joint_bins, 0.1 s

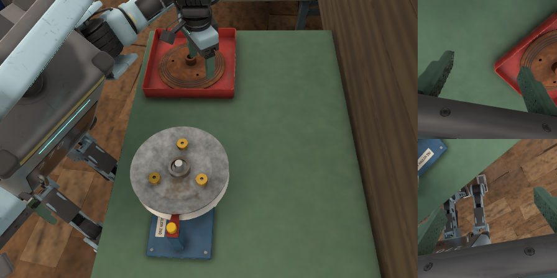R joints 20 136 45 115 -38 91 -131, 354 -247 355, 0 0 -100, 0 -100 0, 110. L joints 146 68 -79 125 -61 112 -58, 356 312 277, 0 0 -100, -85 52 0, 80. Torso joints 356. Base. Camera 712 -211 882, -31 45 -84, 87 49 -6

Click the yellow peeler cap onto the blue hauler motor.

128 128 128 128 128 128 128 255 128 129 128 128 128 128 128 186 128 128 128 128
